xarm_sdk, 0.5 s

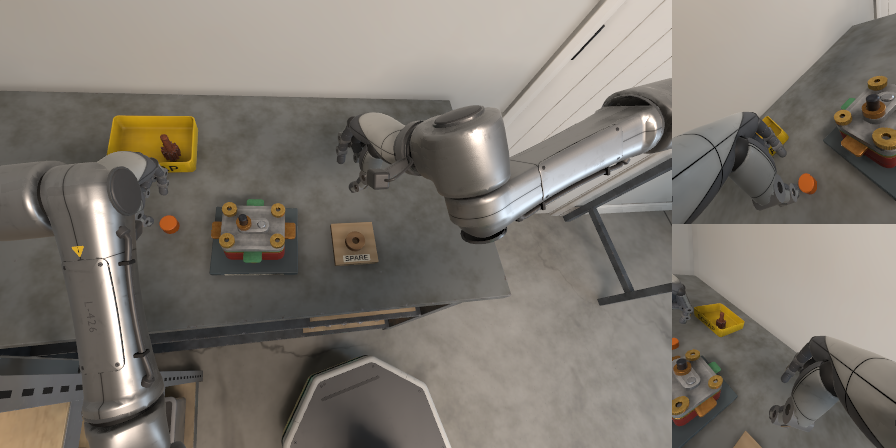R 582 25 1048, 3 17 -99, 100 2 3, 23, tips 14 24 134, 16 78 136, 7 47 80, -11 44 71. L 648 340 959, -1 -1 -100, -88 48 0, 27, tips 14 -21 134, 16 -81 135, 7 -47 80, -11 -44 71. Base. Camera 329 208 1506, 33 -26 -91, -33 -93 15
right.set_servo_cartesian([581.5, 25.2, 1047.8, 178.2, -9.6, 91.6])
right.set_gripper_position(185)
right.move_thumb(14.1, 23.6, 134.4)
right.move_index(16.2, 78.0, 135.7)
right.move_middle(6.8, 46.9, 79.9)
right.move_ring(-10.6, 43.6, 71.1)
left.set_servo_cartesian([648.0, 340.1, 958.6, 179.8, -0.7, -118.6])
left.set_gripper_position(220)
left.move_thumb(13.7, -20.8, 134.1)
left.move_index(16.4, -80.8, 135.3)
left.move_middle(6.8, -47.0, 80.0)
left.move_ring(-10.6, -43.6, 71.2)
base.move(0.0, 0.0, 0.0)

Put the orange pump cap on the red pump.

right.set_servo_cartesian([581.4, 24.7, 1048.0, 178.2, -9.6, 91.6])
right.set_gripper_position(184)
right.move_thumb(14.3, 23.8, 134.4)
right.move_index(16.0, 77.7, 135.6)
right.move_middle(6.7, 47.1, 79.2)
right.move_ring(-10.6, 43.6, 71.2)
left.set_servo_cartesian([648.8, 341.3, 916.8, 180.0, -0.3, -113.2])
left.move_thumb(13.6, -21.1, 134.2)
left.move_index(16.2, -80.2, 135.4)
left.move_middle(6.3, -47.0, 79.6)
left.move_ring(-10.6, -43.4, 70.8)
base.move(0.2, 0.0, 0.0)
